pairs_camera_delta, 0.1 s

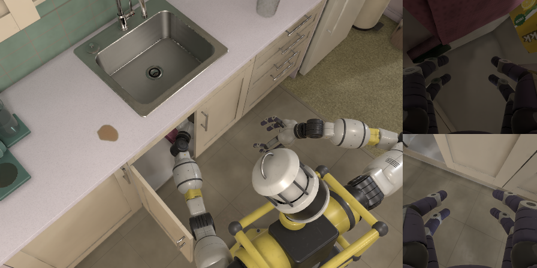R 357 17 2180, -65 13 75, 34 -83 44, 125, tips 29 -75 235, 29 75 235, -29 75 235, -29 -75 234. L -39 -156 2364, 26 -70 67, -78 -56 -29, 117, tips 29 71 234, 29 -71 235, -29 -71 235, -29 72 234. Camera 2141, 2 -46 -89

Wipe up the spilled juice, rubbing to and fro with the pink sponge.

R: position x=+0 y=+0 z=+0 grip=+1 thumb thumb_x=+0 thumb_y=-1 thumb_z=+0 index index_x=+0 index_y=+0 index_z=+0 middle middle_x=+0 middle_y=+0 middle_z=+0 ring ring_x=+0 ring_y=+0 ring_z=+0 | L: position x=+3 y=+13 z=+5 rotation rx=-5.1 ry=+7.1 rz=-3.9 grip=-1 thumb thumb_x=+0 thumb_y=+0 thumb_z=+0 index index_x=+0 index_y=+0 index_z=+0 middle middle_x=+0 middle_y=+0 middle_z=+0
